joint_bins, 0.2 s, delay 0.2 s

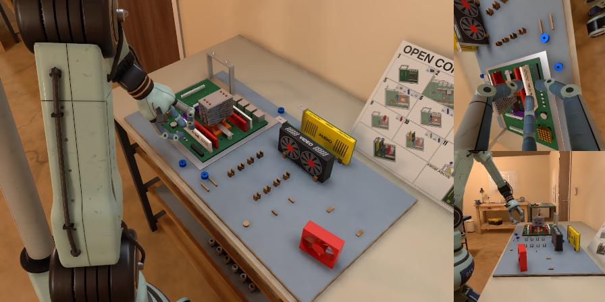R joints -60 11 120 -50 56 -40, 300 276 112, 44 -26 -86, -56 66 -49, 24, tips 0 -20 145, 17 10 145, -18 10 145. Torso joints 208. Base. Camera -29 -344 726, 42 56 -71, 78 -63 -4

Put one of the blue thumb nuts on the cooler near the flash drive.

119 141 138 112 131 142 56 128 128 128 128 128 128 128 128 128 128 128 128 128
